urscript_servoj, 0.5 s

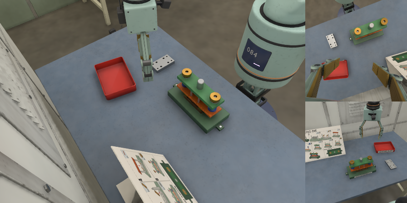R joints 11 27 122 0 31 18, 640 -116 237, 0 0 -100, 47 88 0, 134. Torso joints 220. Base. Camera 929 376 790, -31 -50 -81, -81 59 -6
servoj([0.1868, 0.4771, 2.1210, -0.0048, 0.5394, 0.3119])
rq_move(60)
set_torso([0.220])
set_base([0.000, 0.000, 0.0000])

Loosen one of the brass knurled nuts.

servoj([0.1685, 0.4336, 2.2331, 0.0035, 0.4746, 1.1109])
rq_move(177)
